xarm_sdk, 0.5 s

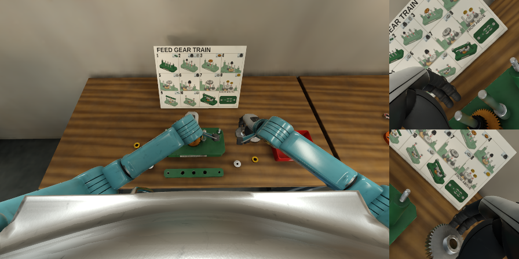R 397 -209 123, 0 0 -100, 100 -1 0, 58, tips 15 10 124, 24 83 125, 6 83 125. L 412 1 121, 0 0 -100, -100 0 0, 50, tips 15 -14 124, 24 -79 125, 6 -79 125. Base. Camera 86 -1 697, 50 -1 -87, -1 -100 0
right.set_servo_cartesian([397.0, -208.6, 123.4, -180.0, 0.0, 89.6])
right.set_gripper_position(511)
right.move_thumb(15.4, 9.9, 124.4)
right.move_index(23.7, 82.6, 125.5)
right.move_middle(5.8, 82.7, 125.3)
left.set_servo_cartesian([411.6, 0.9, 121.1, -180.0, 0.1, -90.0])
left.set_gripper_position(446)
left.move_thumb(14.5, -13.6, 124.4)
left.move_index(24.3, -78.8, 125.3)
left.move_middle(6.1, -79.2, 125.0)
base.move(0.0, 0.0, 0.0)

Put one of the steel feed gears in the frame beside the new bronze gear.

right.set_servo_cartesian([405.5, -121.8, 173.7, -179.8, 0.0, 89.6])
right.set_gripper_position(379)
right.move_thumb(16.3, 31.5, 121.5)
right.move_index(22.8, 71.4, 124.6)
right.move_middle(5.6, 71.4, 123.3)
left.set_servo_cartesian([411.4, 66.1, 165.8, -180.1, 0.2, -90.0])
left.set_gripper_position(467)
left.move_thumb(14.6, -12.9, 124.4)
left.move_index(24.3, -80.3, 125.3)
left.move_middle(6.1, -80.4, 124.9)
base.move(0.0, -0.1, 0.0)
